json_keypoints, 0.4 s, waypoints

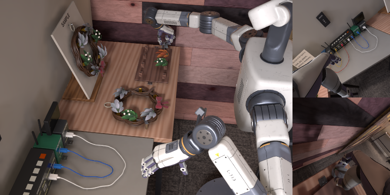R 458 -689 37, 3 0 -100, -86 -51 -3, 33, tips 15 21 124, 24 70 125, 7 68 125, -10 40 61, -21 39 55. L 381 402 283, 0 0 -100, -100 0 0, 96, tips 15 12 123, 21 -106 124, 4 -106 125, -13 -107 122, -28 -104 102. Base. Camera 371 1054 1141, 8 -75 -66, -99 -12 1
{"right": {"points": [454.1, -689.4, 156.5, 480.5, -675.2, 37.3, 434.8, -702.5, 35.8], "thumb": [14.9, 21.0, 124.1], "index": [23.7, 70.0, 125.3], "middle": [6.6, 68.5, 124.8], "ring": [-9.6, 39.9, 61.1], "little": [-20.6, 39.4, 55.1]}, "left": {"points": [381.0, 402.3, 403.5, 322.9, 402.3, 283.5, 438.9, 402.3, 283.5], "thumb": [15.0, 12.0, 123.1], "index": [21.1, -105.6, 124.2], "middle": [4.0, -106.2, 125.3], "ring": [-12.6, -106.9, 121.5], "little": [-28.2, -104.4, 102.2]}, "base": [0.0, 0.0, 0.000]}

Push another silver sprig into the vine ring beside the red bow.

{"right": {"points": [454.9, -688.7, 158.5, 474.5, -678.3, 39.1, 442.3, -697.9, 38.0], "thumb": [15.9, 32.0, 122.1], "index": [22.9, 64.5, 123.5], "middle": [6.4, 63.2, 123.3], "ring": [-9.5, 40.8, 57.4], "little": [-20.9, 40.5, 52.5]}}
